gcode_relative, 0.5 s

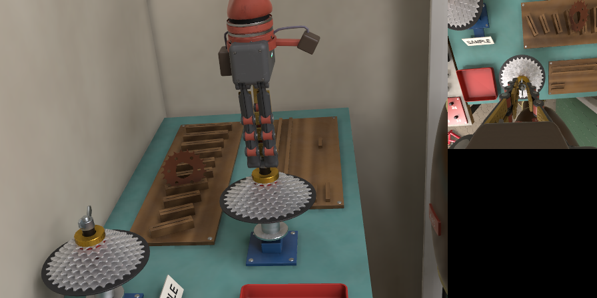R 471 41 174, 0 0 -100, -12 -99 0, 17. Base. Camera 445 867 577, 9 -90 -43, -99 -4 -12

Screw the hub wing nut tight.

G91 G1 X-0.4 Y-0.3 Z0.1 A-0.2 B0.0 C-42.2 S0.0
